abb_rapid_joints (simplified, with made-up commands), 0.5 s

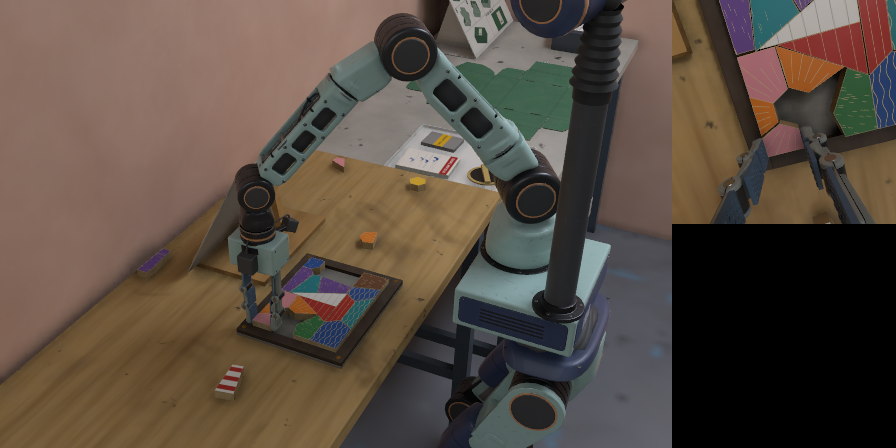R joints -32 35 4 103 -4 42 -53, 436 280 41, 0 -1 -100, -100 -1 0, 40. Torso joints 369. Base. Camera -299 1390 1086, 39 -75 -54, -89 -46 -1
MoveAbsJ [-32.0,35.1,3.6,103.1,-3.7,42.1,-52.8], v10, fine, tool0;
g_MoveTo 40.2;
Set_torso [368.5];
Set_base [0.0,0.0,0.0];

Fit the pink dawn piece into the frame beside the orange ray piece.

MoveAbsJ [-32.0,35.5,3.6,102.9,-3.7,41.9,-52.8], v10, fine, tool0;
g_MoveTo 55.4;
Set_base [0.2,0.2,0.0];
